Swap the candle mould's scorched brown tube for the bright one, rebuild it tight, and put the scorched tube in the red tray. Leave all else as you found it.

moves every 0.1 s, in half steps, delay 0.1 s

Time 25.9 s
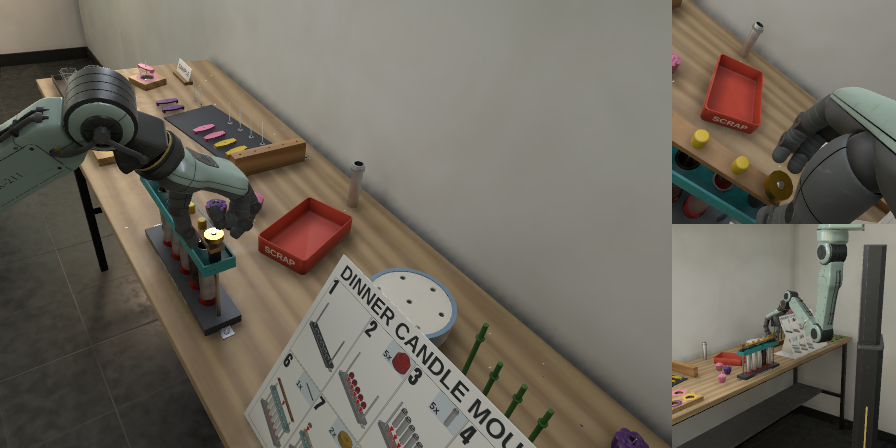C538 R464618390501600500582500557046t519523649i530589651m508588649r487548580e365598353

Rt500505500
Ri500496500m500496500
Rt500503500i500496500m500496500
Rt500504500m500496500
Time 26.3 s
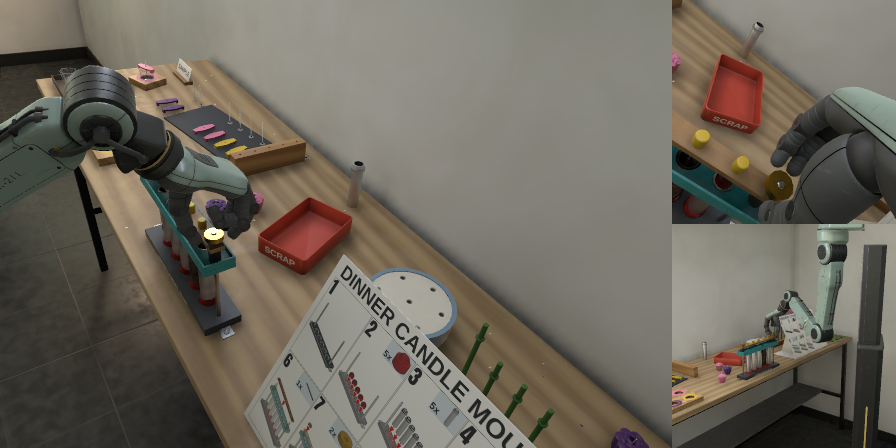C538 R464618390501600500582500557036t520528649i530582650m508584649r487548580e365598353

Rt500504500i500496500m500496500
Rt500504500i500496500m500496500
Rt500504500i500496500m500496500
Rt500504500i500496500m500496500
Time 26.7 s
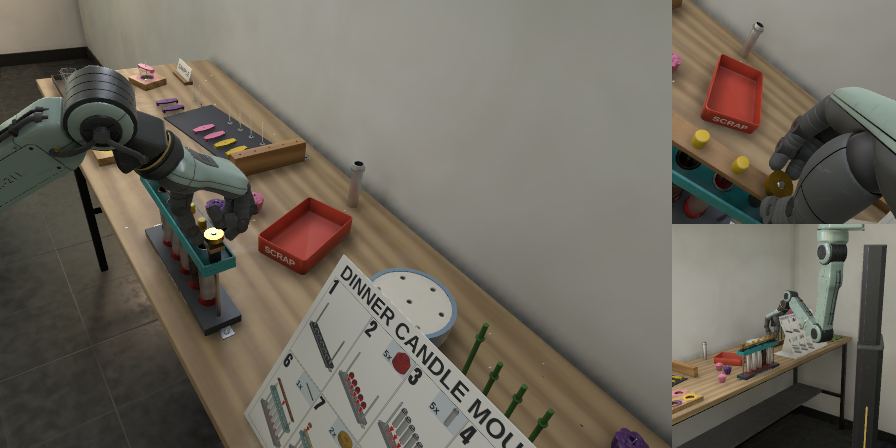C538 R464618390501600500582500557026t520533649i530577650m508579649r487548580e365598353

Rt500499500i500501500m500496500
Rt500503499i500499500m500499500
Rt500511497i500496498m500497498r500501498
Rt501516496i499493498m500496498r500500496
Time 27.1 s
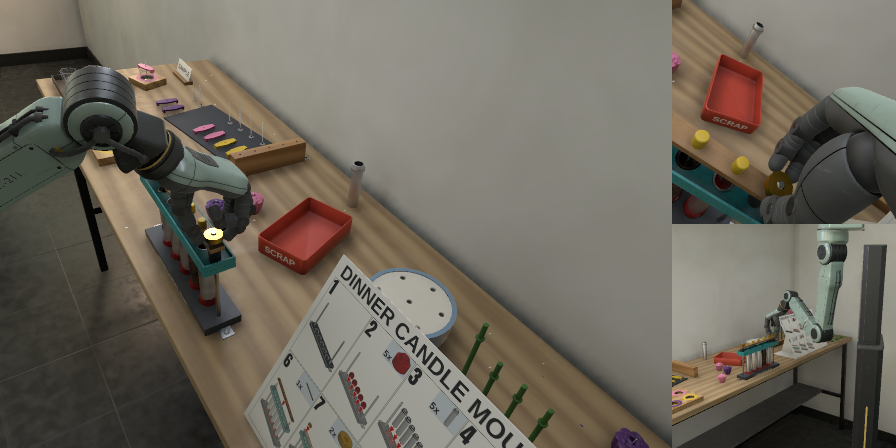C538 R464618390501600500582500557024t520533649i530576650m508576650r487548580e365598353

Rt501514497m500495498
R500496500500492500500r500500497
R500492500500480500500m500494498r500500497
R500486500500474500500i499493498r500500497
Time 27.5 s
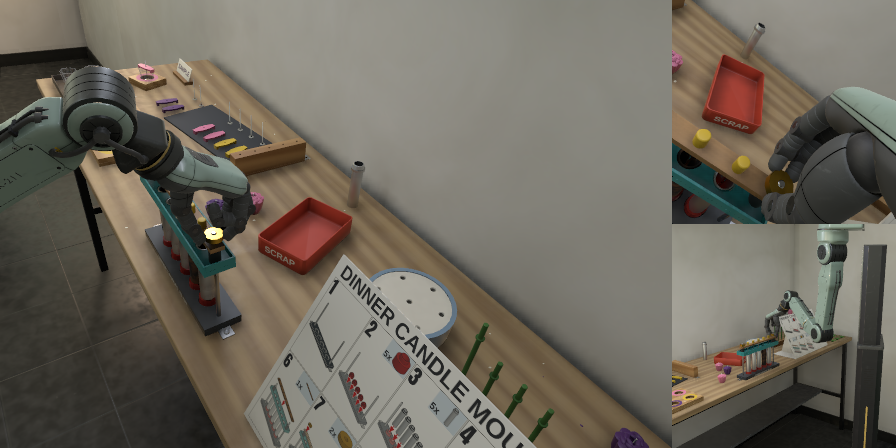C538 R464618390501600500581500559021t520536648i530576650m508576649r487548575e366598353

R500480500500476500500t501513496r500501497
R495466504500482500500t501514496r500501497
R489454510500488500500m499493497r500501497
R467464528502494499500t502516496i499492498m499492497r500501497
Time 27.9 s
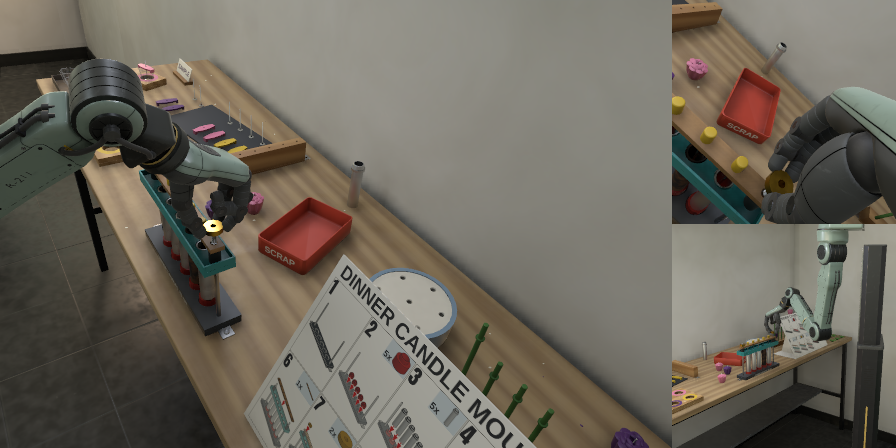C538 R463613390501600500570499572021t520536648i531576650m508577650r487549571e371597353

R440486547504502499500t502517495i499491498m499491497
R423502559504506499500r500501498
R418506563503508497500i499491497r500502499
R418510563503508497500
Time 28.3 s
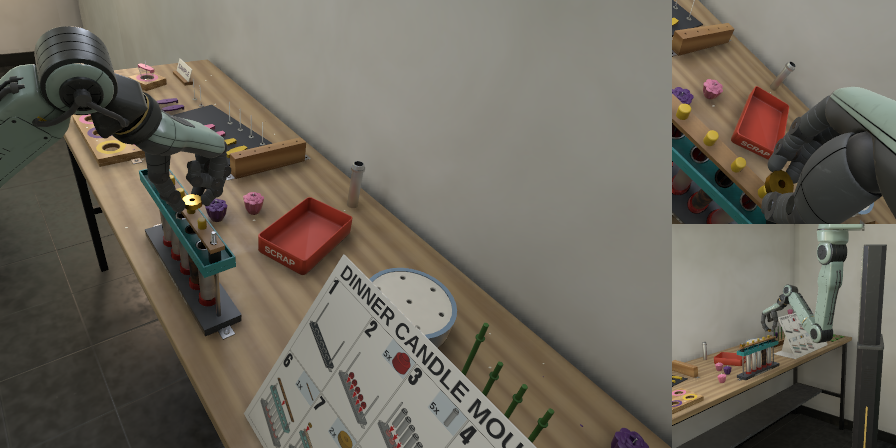C538 R452609400502600502569497572021t520536648i531575650m507576650r487550568e363598354

R420514564504506499500
R423518561504506499500
R425520561504506499500
R427524558504506499500
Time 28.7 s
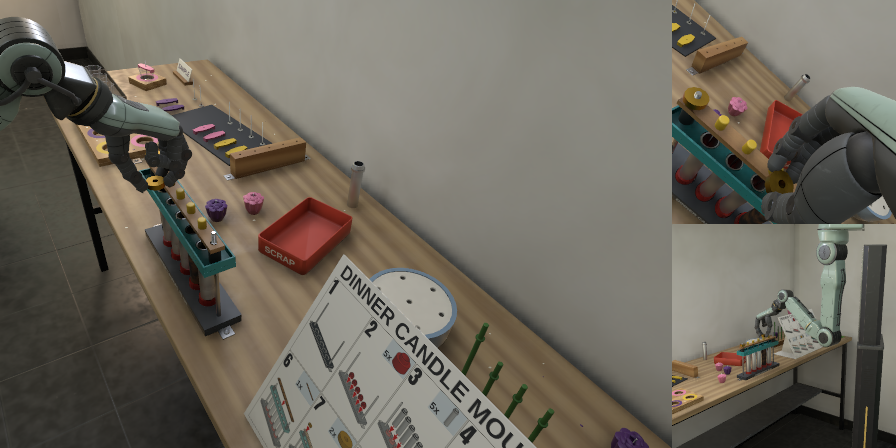C538 R434612414505600503573494568020t520536648i531575650m507576650r487552568e349599349

R428528557502506499500
R430532555502504499500
R430536555502504499500
R430544555502504499500
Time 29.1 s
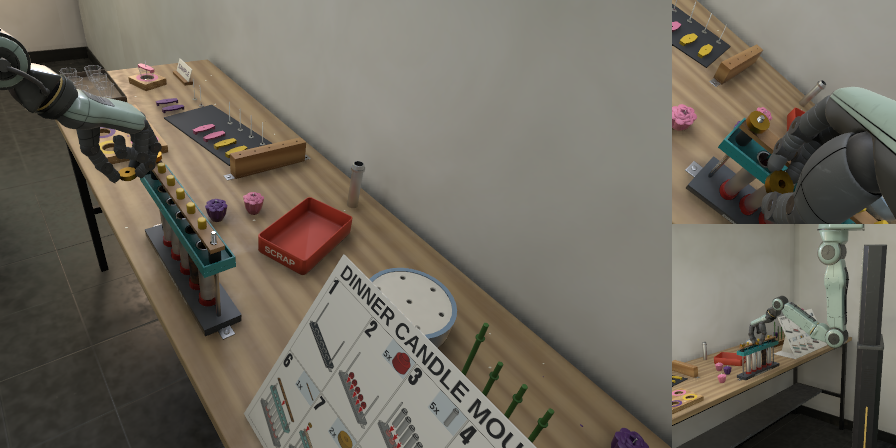C538 R418618427506600504576493564020t520536648i531575650m507576650r487552568e343598342

R432548556503504501500
R436558555501504502500
R447566556501506502500
R461576555499506504500
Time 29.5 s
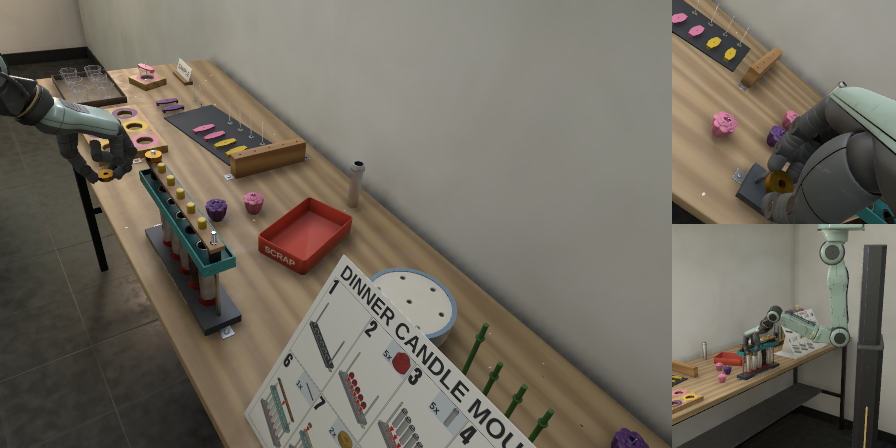C538 R403629439507600504579492561020t520536648i531575650m507576650r487552568e345598339

R477584552498504507500
R490588547498504507500
R500588544496504508500
R502580533497504505500
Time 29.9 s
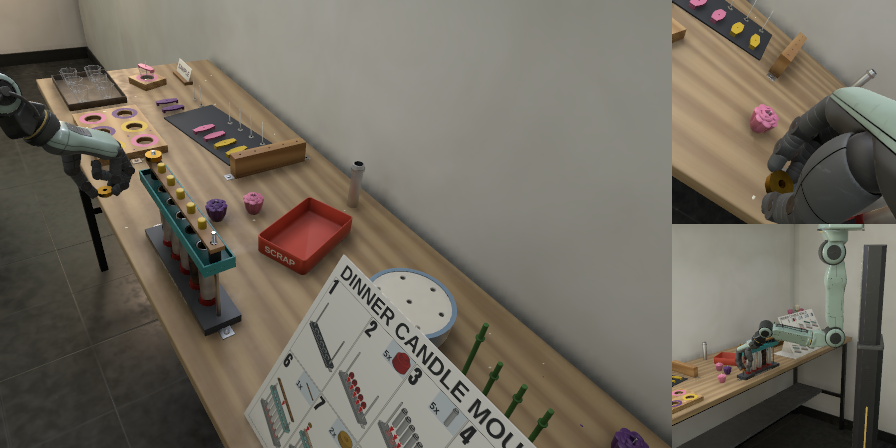C538 R396647451504600502581496558020t520536648i531575650m507576650r487552568e349599346

R502562518499502504500
R500540506
R503516501
hold
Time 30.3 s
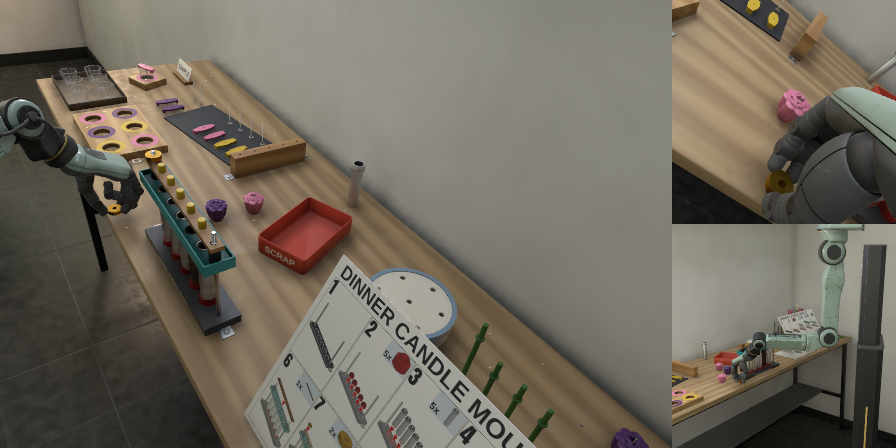C538 R396662455500600500582500557020t520536648i531575650m507576650r487552568e350599352

hold
hold
R497510497
R494520496
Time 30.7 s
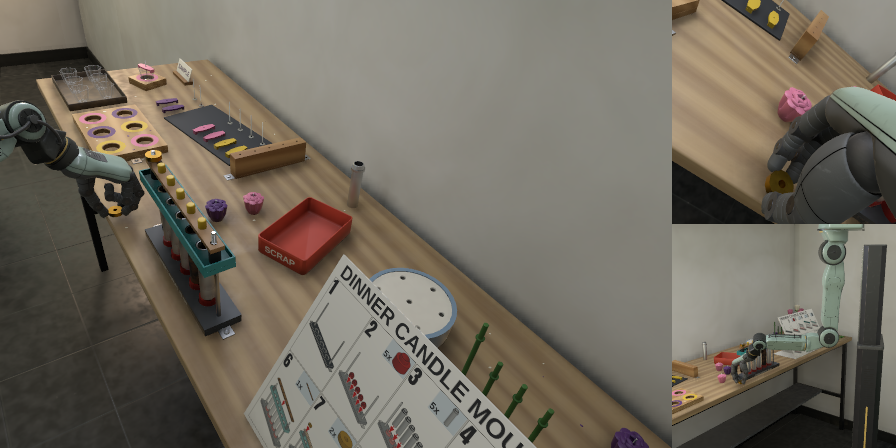C538 R397662455500600500582500557020t520536648i531575650m507576650r487552568e350599352

R494520496
R497514499t501513496i498493498m500494497
R500508500t500504499i499498499m500498499
R500502500500502500500t500499500i500501500m500501500
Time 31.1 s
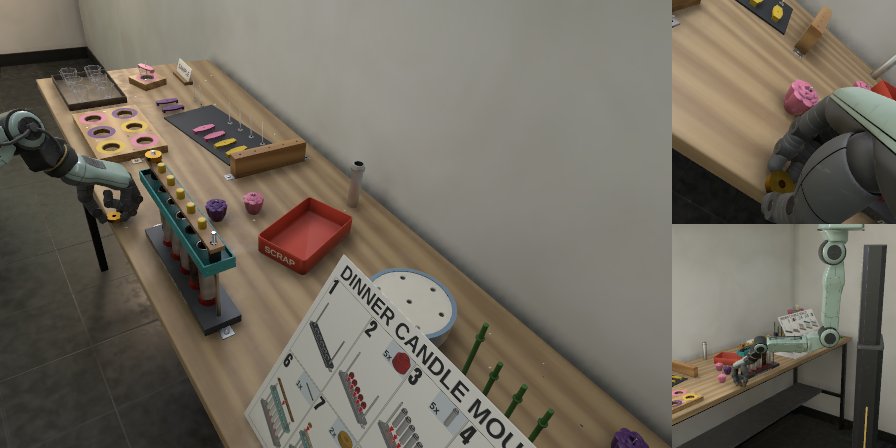C538 R396666455500600500582500557021t520536648i531575650m507576650r487552568e350599351

hold
R500502500i500501500m500501500
Rt501500500i500501500m500501500
Rt500497500i500503500m500503500
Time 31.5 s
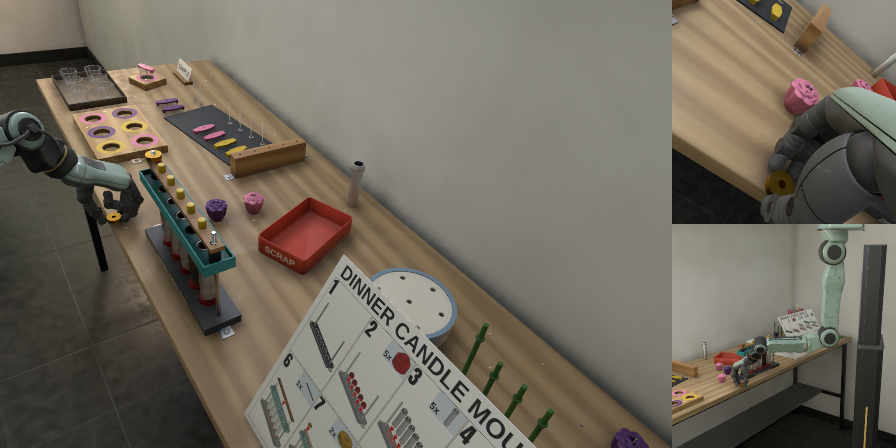C538 R396666455500600500583500556024t520534649i531577650m507577650r487552568e350599352

Rt500493500i500508500m500508500r500498503
Rt500490500i500511500m500510500r500497507
Rt500493500i500511500m501507500r500497508
Ri500508500r500499507
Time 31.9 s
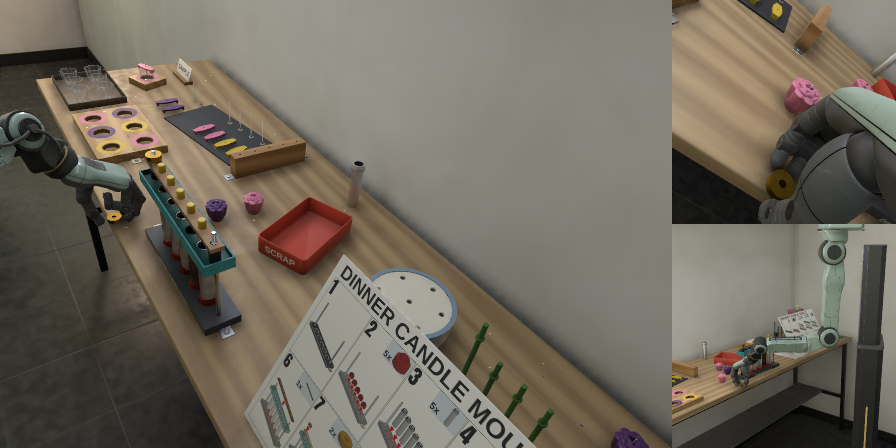C538 R396667455500600500583500556038t520527649i531584650m507585650r487550571e350599352

Ri500501500r500500505
Rr500500503
Ri500497500
hold
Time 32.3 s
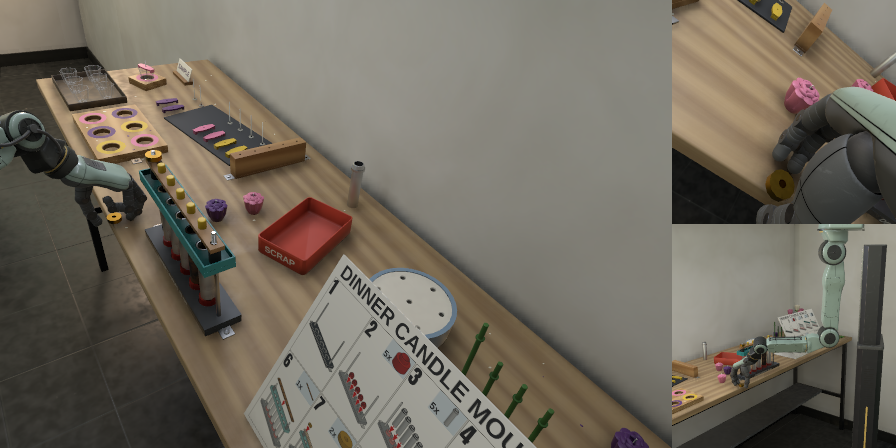C538 R396667455500600500583500556046t520524649i531589650m508588650r487549579e350599352

hold
R500476500
R502450499
R509430503
R519418506499498498500
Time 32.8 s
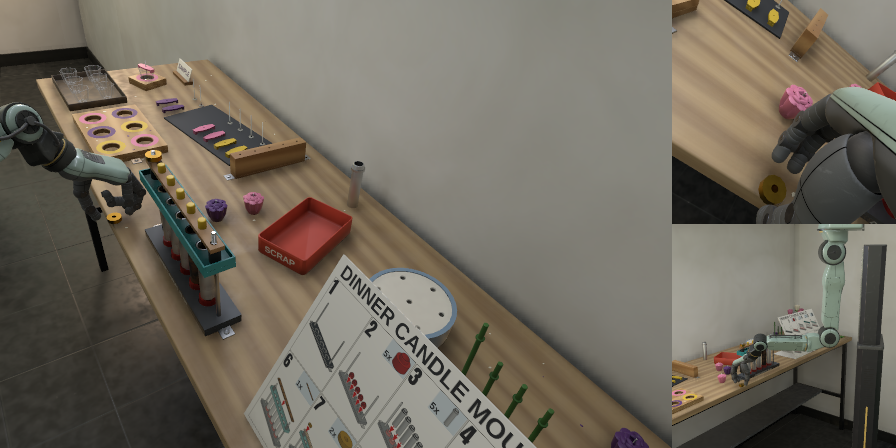C538 R396661455500600500583500556045t520524649i531588650m508588650r487549579e350599351

R529410511
R537406511
R544406511500500500500
R549408507500498500500
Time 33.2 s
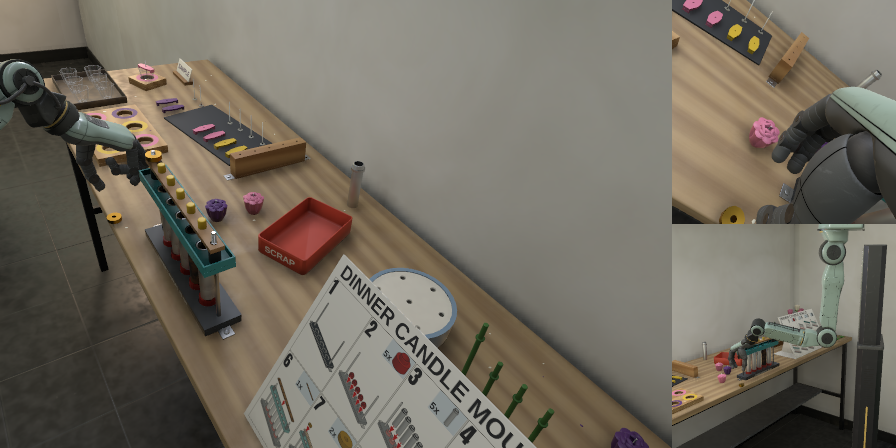C538 R402641457501600500582499557045t520524649i531588650m508588650r487549579e352599355

R553412501
R558416491
R561424475
R561436461
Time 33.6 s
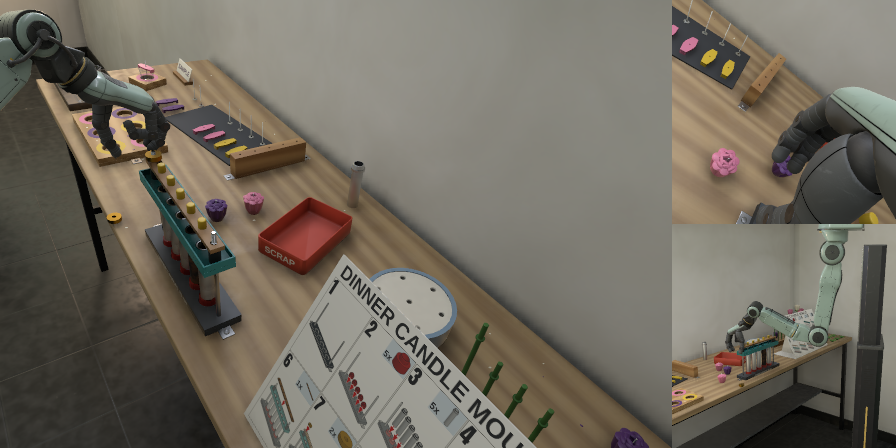C538 R414622457501600501582499558045t520524649i531588650m508588650r487549579e357598364

R549458452498502501500
R534478455498504501500
R516492472
hold
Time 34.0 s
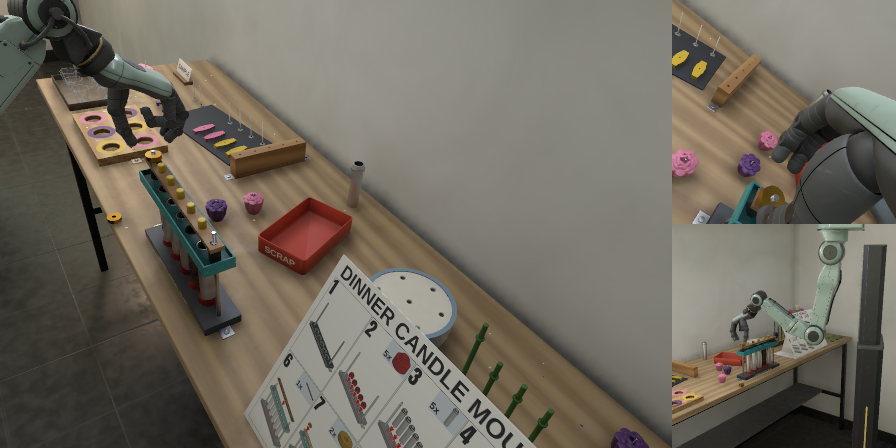C538 R425611447500600500582500557045t520524649i531588650m508588650r487549579e360597365

R500500500
R501500502
hold
hold
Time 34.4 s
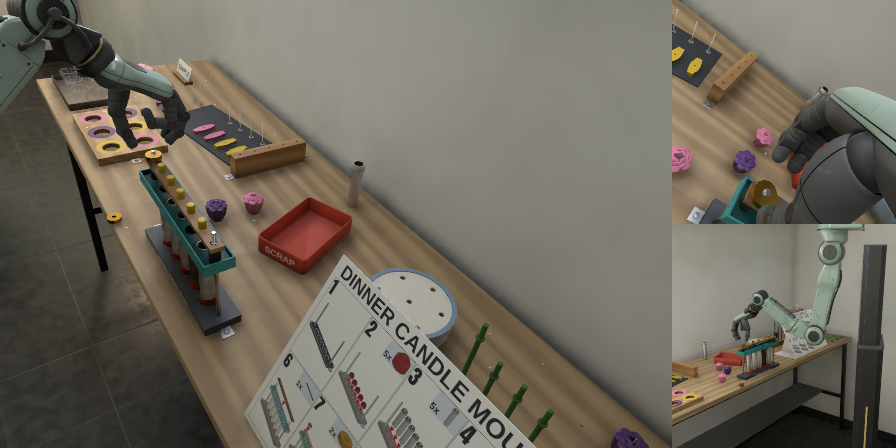C538 R425611446501600500583500556045t520524649i531588650m508588650r487549579e360597364

R500502500500510500500t500503500i500497500m500497500
R500506500500520500500t500505500i500496500m500496500
R501510502500528500500t500503500i499500500m500499500
R499510503500532500500t500512498i499495500m500495499r500500498
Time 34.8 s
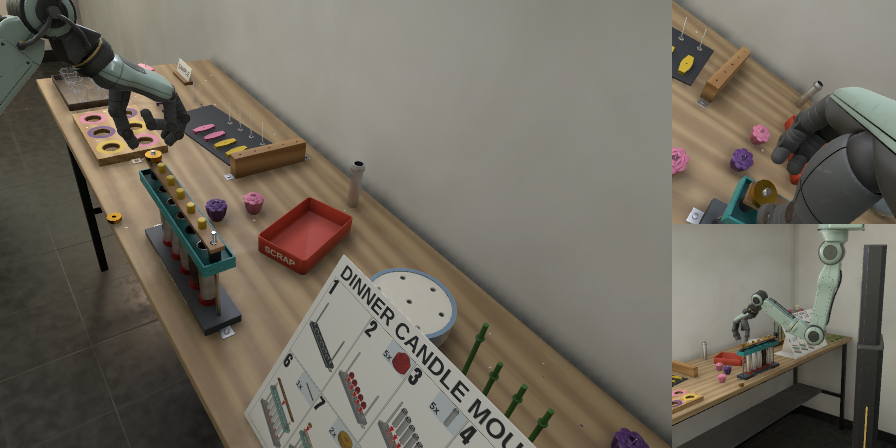C538 R425612446500600500587500550040t520526649i531585650m508586650r487549579e360597365

R500510500500532500500t500501500i500499500m500499500r500500501
R500510500500532500500t500507498i500496499m500496499r500500499
R500512500500532500500t500496501i500501500m500501501r500500501
R500512500500532500500r500500501
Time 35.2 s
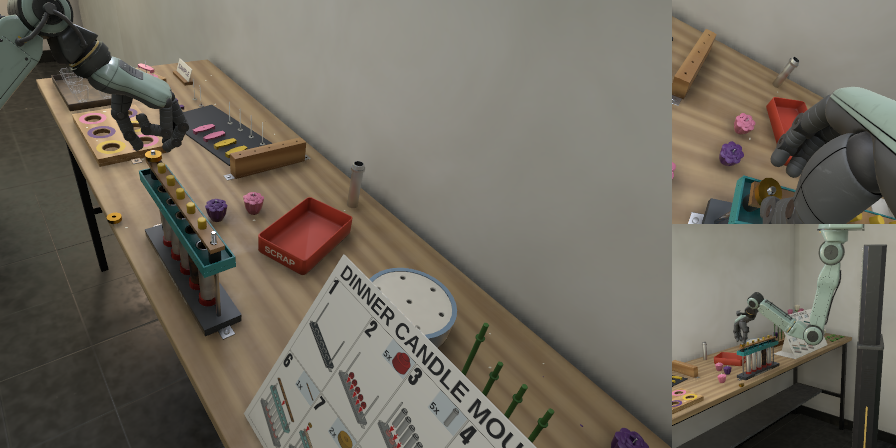C538 R425614446500600500596500527031t520532648i530583649m508583649r487549579e360597367

R500512500500534500500
R498514501500532500500
R498518501498520501500
R500518500498510501500
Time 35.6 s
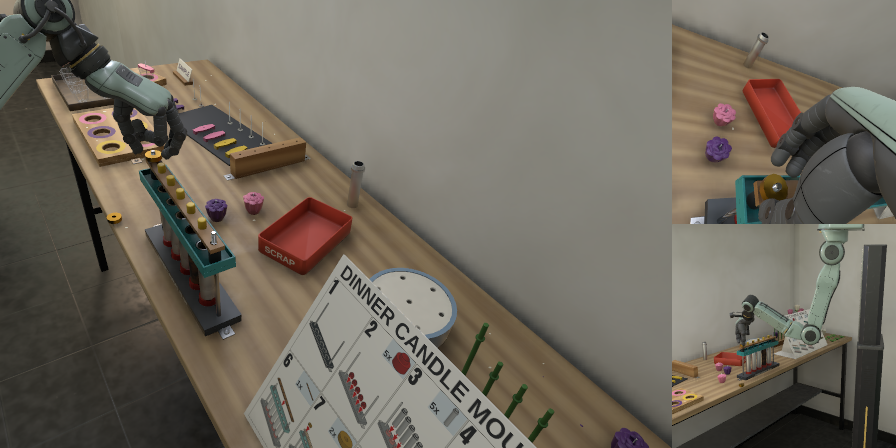C538 R425617446500600501600500502035t520529649i530584650m508584650r487549580e360596371

R502510499
hold
hold
Rt500504500i500498500m500496500
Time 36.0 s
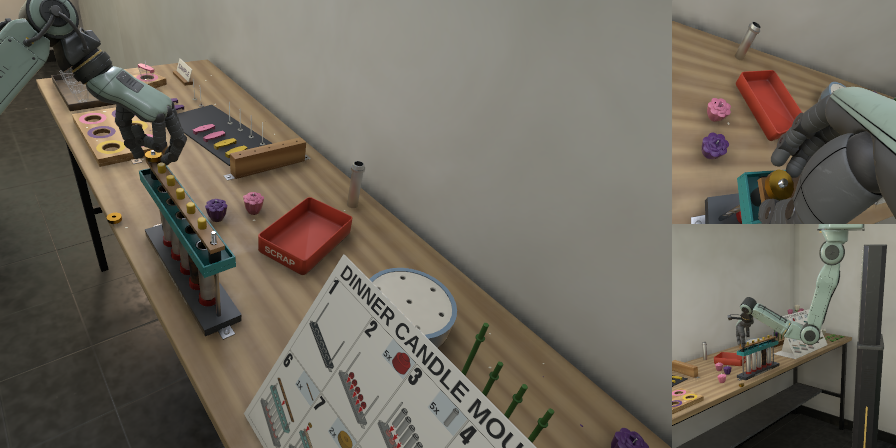C538 R425620446500600500600500497035t520529649i530584650m508583650r487549580e360596372

Rt500505500i500496500m500495500
Rt500505500m500495500
Rt500504500i500496500m500499500
Rt500499500i500496500m500501500
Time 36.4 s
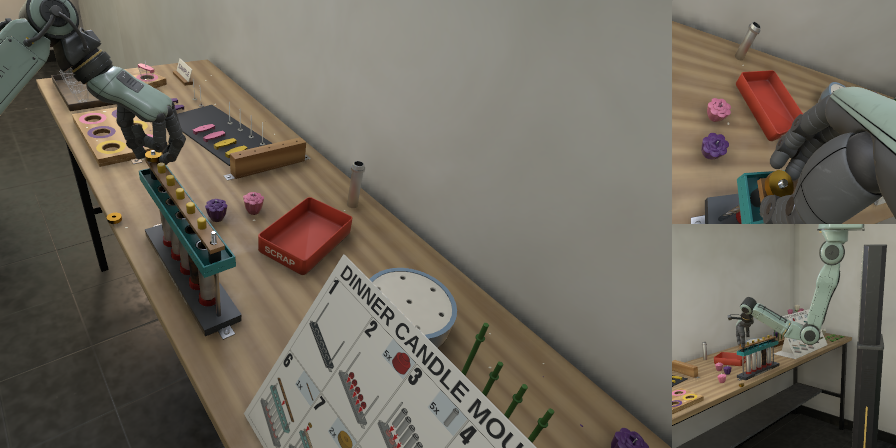C538 R425620446500600500600500497027t520533649i530580650m508579650r487549580e360596372

Ri500496500m500501500
Ri500496500m500501500
Rt500506499i500499500m500497499
Rt501516496i499495498m500493498r500500497
Rt501517496i499494498m500493498r500500496
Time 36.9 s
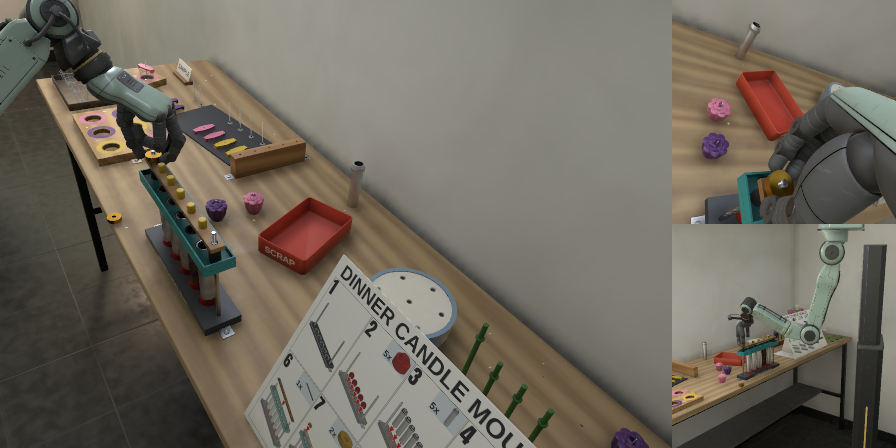C538 R425620446500600500600500497025t520533649i530576650m508579650r487549580e360596372

R500500500500482500500
R500500500500450500500t502517495i499492497m499493497r500500497
R502500499502430499500t502520494i499490497m499492497r500500497
R502500499502428499500t502523492i499489496m500490496r500500497
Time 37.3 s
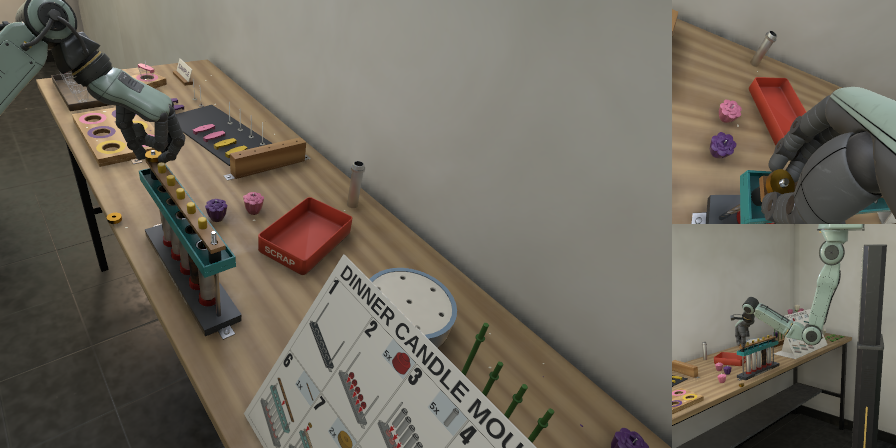C538 R425620446500600499599500515021t520536648i530576649m508577649r487549576e359597368

R501498502500432500500t501525491i498489496m500490496r500501497
R501498502500434500500t501528490i498487496m500489496r500501497
R503498503502452499500m500489495r500501497
Ri498488496r500501497
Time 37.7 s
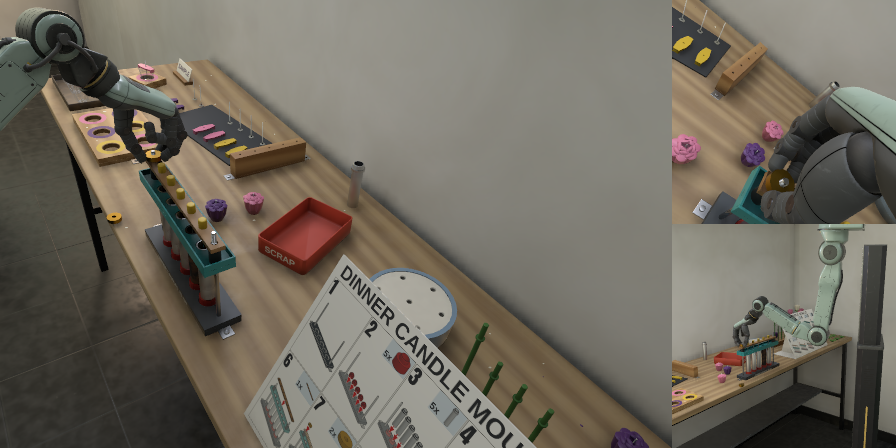C538 R425620446500600499577501564019t521537648i531575649m507575649r487550571e358598361

hold
Rt500529489r500501498
Rt500526490i498490496m500491496r500501499
Rt500512497i499495499m500496499
Rt501500500i501500500m500500501r500499501
Rt500499500i500501500m500501500r500499501
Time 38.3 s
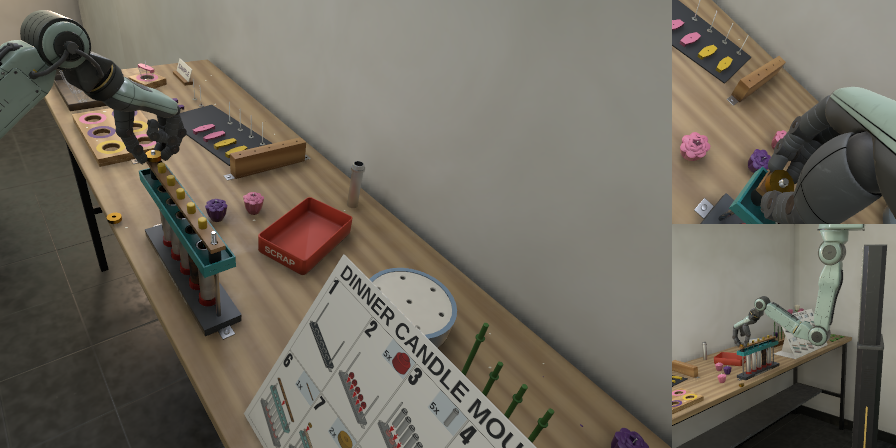C538 R425620446500600500571500570020t521536648i531574649m508575649r487551568e358598360

R501500502
R500500500500500500500t500501499i500501500m500501499
R500500500t500500499i500502500m500502500
Rt500495500i500506500m500507500r500500502
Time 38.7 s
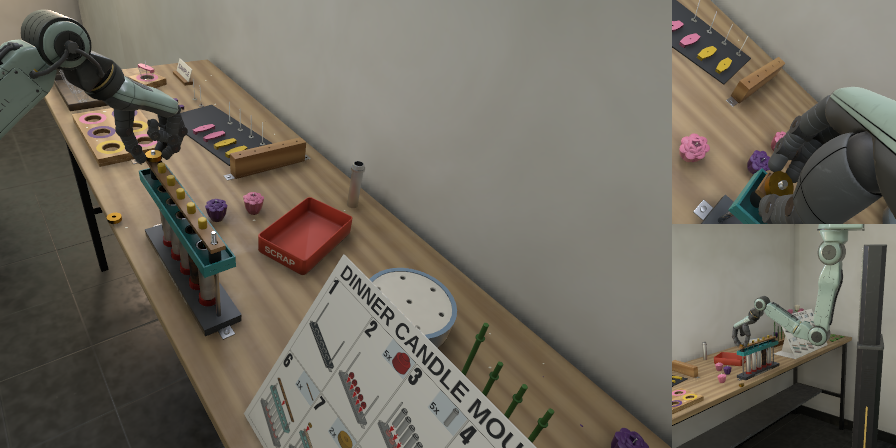C538 R425619446501600500571499570024t521533648i531576649m508577649r487550569e358598360

Rt499491500i500510501m500510501r500499506
Rt499491500i500509501m500509501r500499507
Rt499495500i500506501r500499507
Rt499499500i500503500r500499505
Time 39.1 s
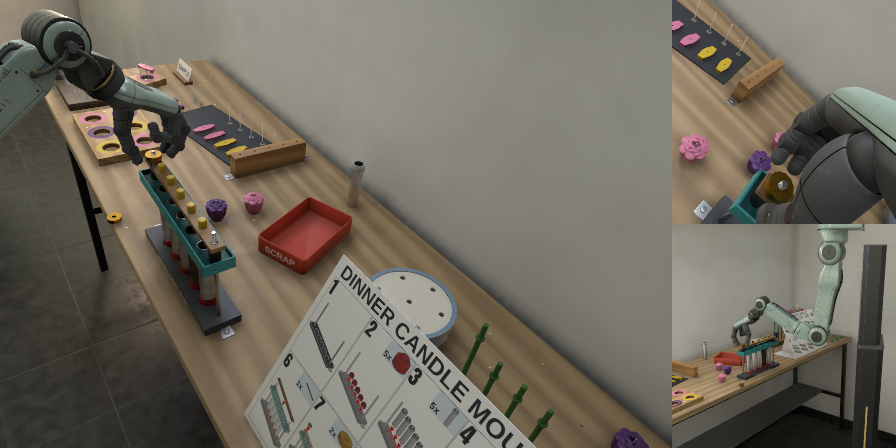C538 R425620446501600500571500570043t520524648i531586650m508587649r487549575e358598360

hold
R520500502
R546498506500502500500r500500501
R553496514500504500500
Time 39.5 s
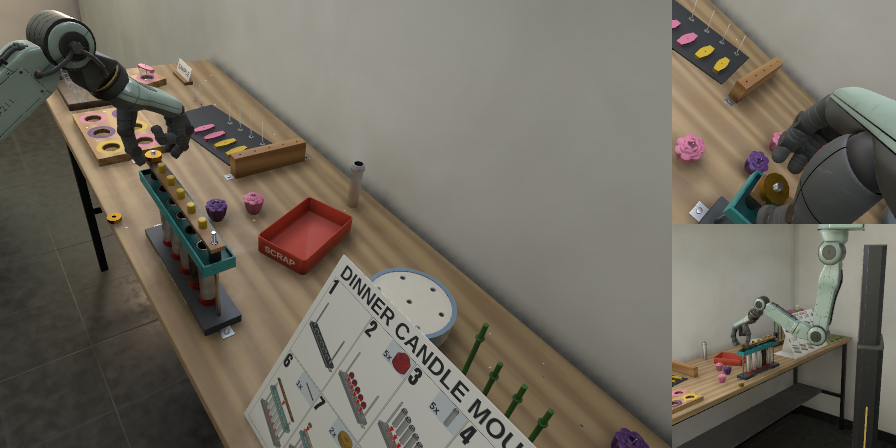C538 R428619447501600500571500570045t520524648i531588650m508588650r487548579e359598361

R544496525500504500500m501500500
R523498537t501507500
R502498546500504500500t504509500
R480500540t507508500
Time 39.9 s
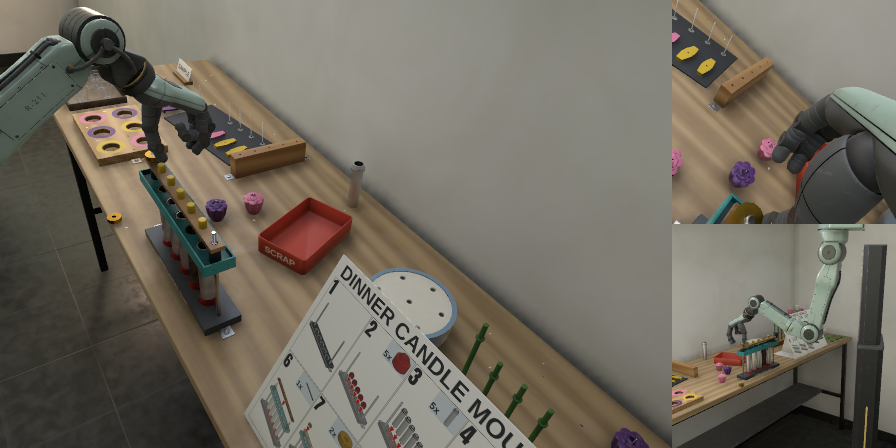C538 R436619452500600500573500568047t513522648i531588650m508588650r487548580e365596368

R460500526502504499500t509504500
R454500502502504499500t507499501
R460500480500504500500t502497500
R478500465500504500500t499495500
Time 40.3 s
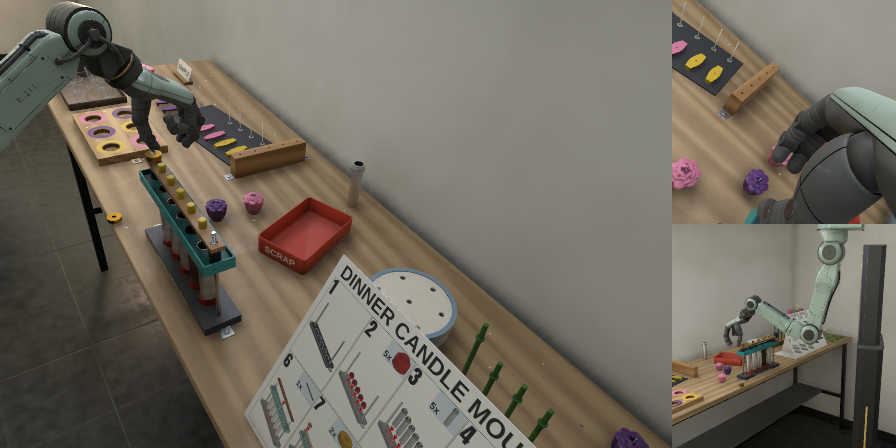C538 R429619456500600500575500566040t522528648i531588650m509588650r487548580e364596369

R499500458t497496500
R520500464500502500500t495496500
R538500475500504500500
R545498496t494502500
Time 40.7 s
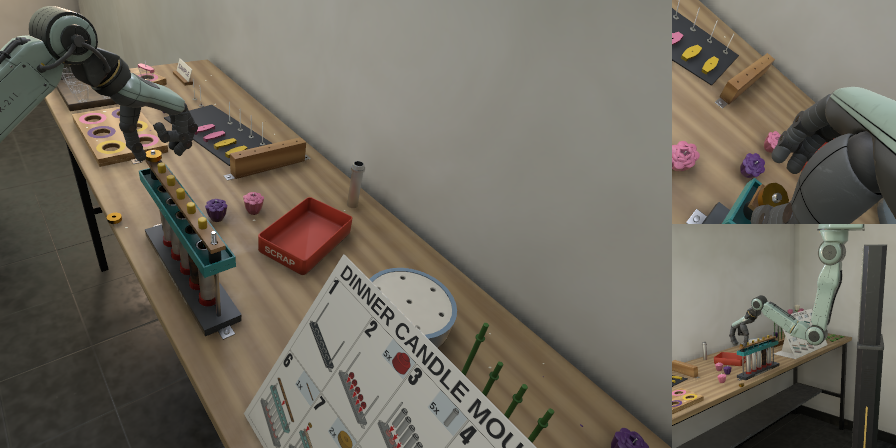C538 R429619448500600500576500564049t523519649i531588650m509588650r487548580e360598363

R544498517500502500500t495506500
R530498534500504500500t498509500
R509500546t502511500
R484500541499502498500t506509500
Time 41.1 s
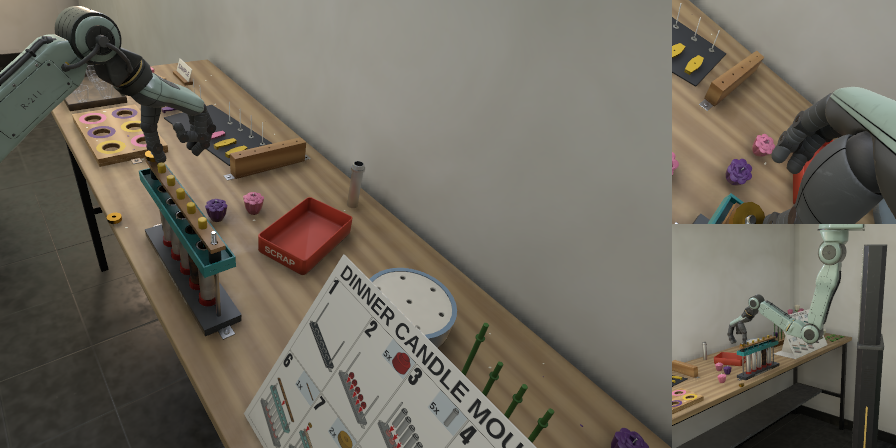C538 R436619451500600500578500563048t512521649i531588650m509588650r487548580e365596367

R465498528500504500500t508505500
R458500506500504500500t508499500
R459500484t506495500
R474500466500504500500t504491501
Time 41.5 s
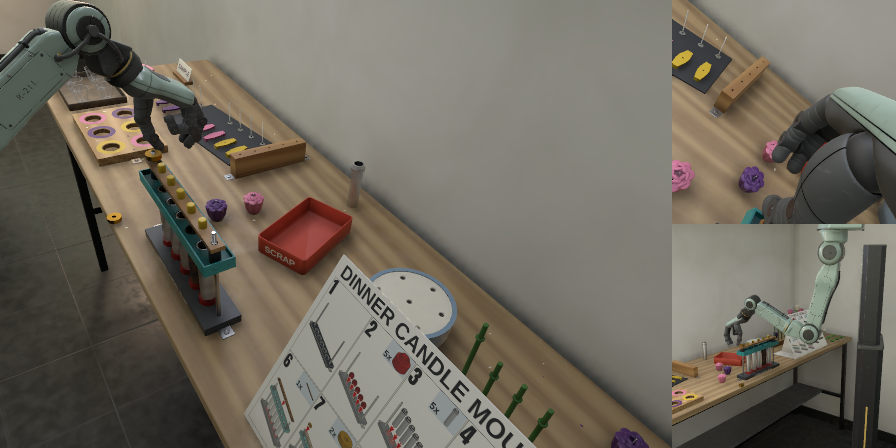C538 R430618455500600500579500561034t521535647i531588650m509588650r487548580e364596370

R492502456t500489502
R515502461500504500500t496490501
R534502470t493493501
R546500491500502500500t492498500
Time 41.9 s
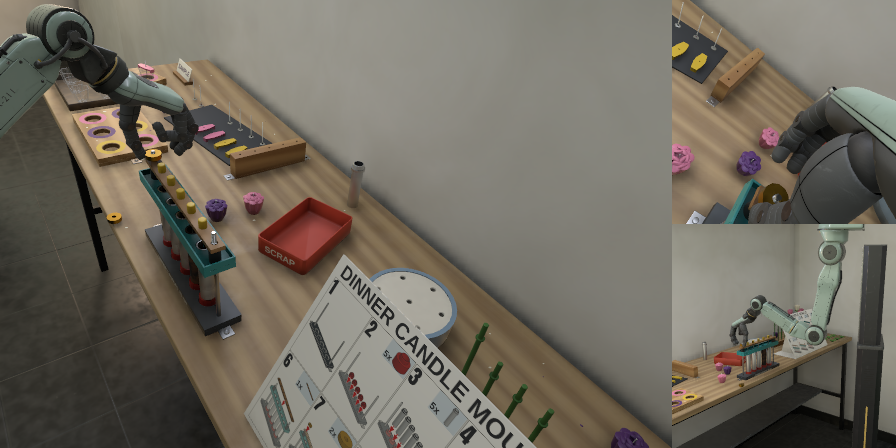C538 R429618448500600500581500559049t526520649i531588650m509588650r487548580e360598364

R545498515500502500500t493504500
R530498532500502500500t495508499
R513498544500504500500t500511499
R489498542t505511500
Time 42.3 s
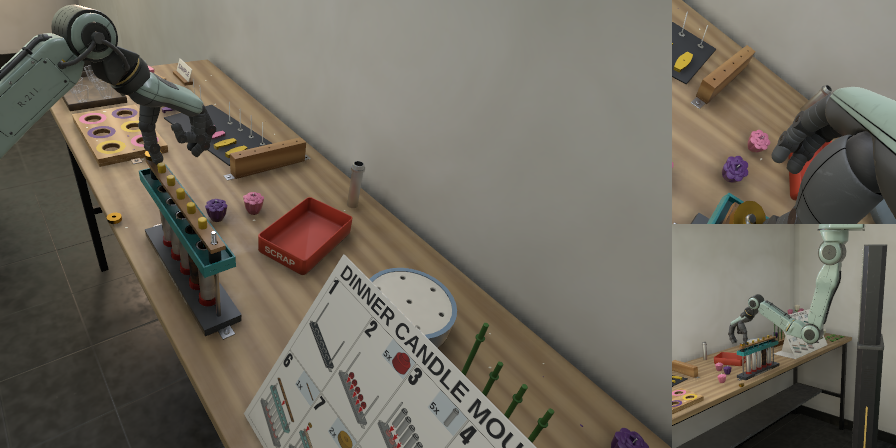C538 R436619450500600500582500557052t511517648i531588650m509588650r487548580e364596368

R467498534502504499500t510508500
R456500513502504499500t514502501
R454500490500504500500t511496501
R469500470500504500500t506492502
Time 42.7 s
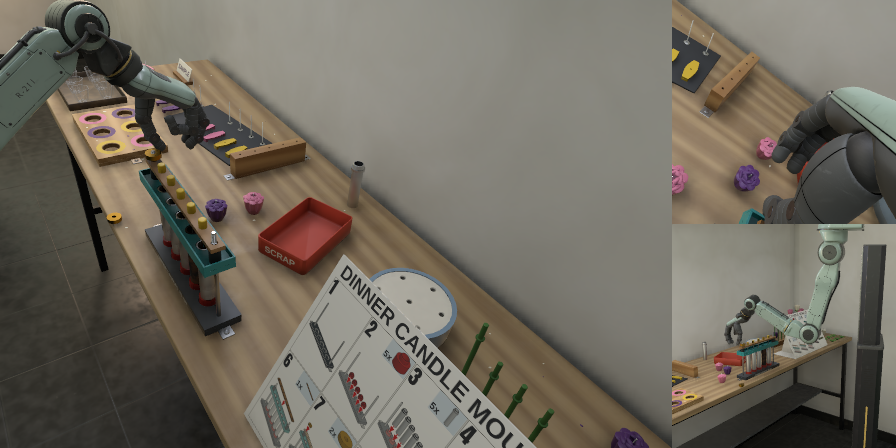C538 R430618455500600500583500555035t521534647i531588650m509588650r487548580e364596370

R490500457500504500500t502490502
R494502462t499493501
R487504475t495495501
R486500490t495498500
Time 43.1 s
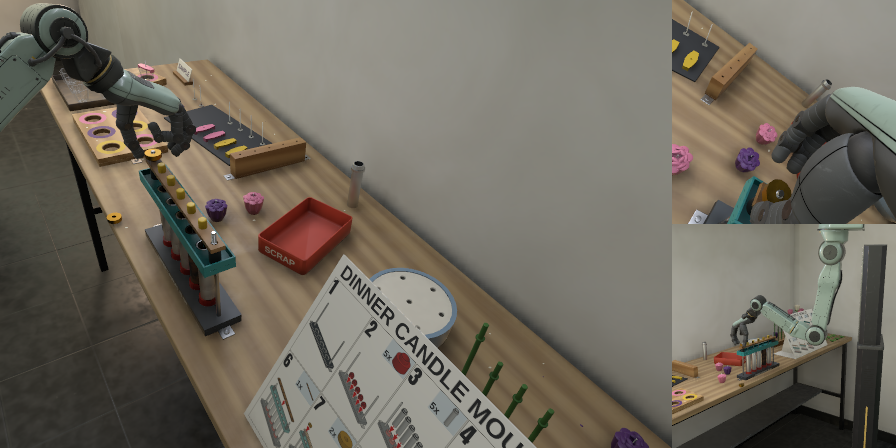C538 R427618447500600500584500554046t524523649i531588650m509588650r487548580e359598364

R492500496t496501499
hold
hold
hold
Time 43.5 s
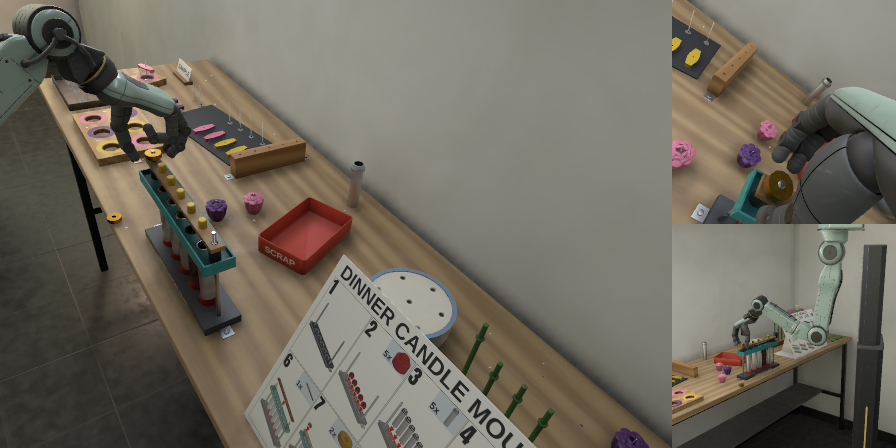C538 R425618446500600500584500554045t520524648i531588650m509588650r487548580e358598362

hold
R527500499
R552498499
R553498508
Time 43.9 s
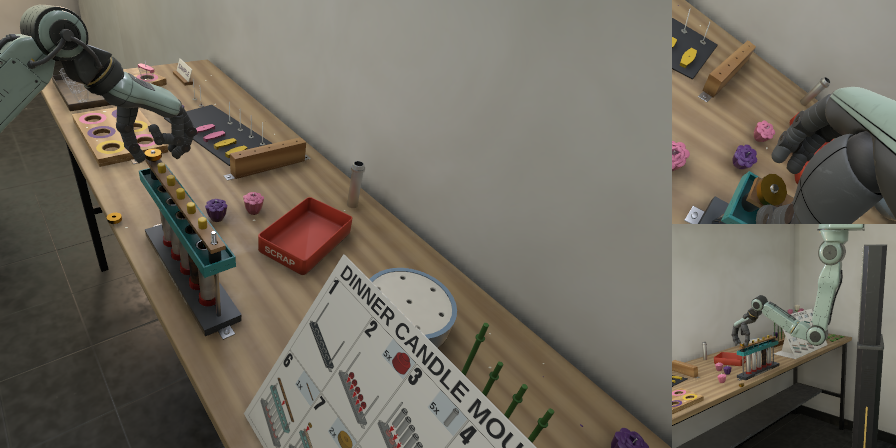C538 R429618446500600500584500554047t520522648i531588650m509588650r487548580e359598363

R543498522t500504500
R525498536t502509500
R503500547t505510500
R478500541t508508500
